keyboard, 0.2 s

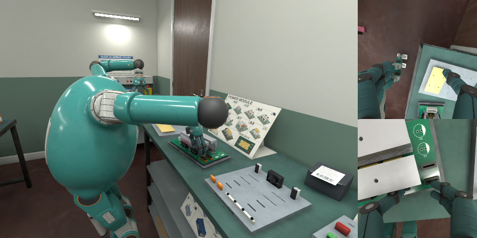R 103 416 791, 17 98 6, 38 -1 -92, 52, tips 0 -34 144, 12 35 147, -12 35 147. L -276 263 1269, -1 100 0, 83 1 56, 105, tips 0 62 145, 12 -61 147, -12 -61 147. Base. Camera 482, 1 31 95, 100 -2 0

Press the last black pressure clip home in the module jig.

R> r8 z4 thumb 0 -1 0
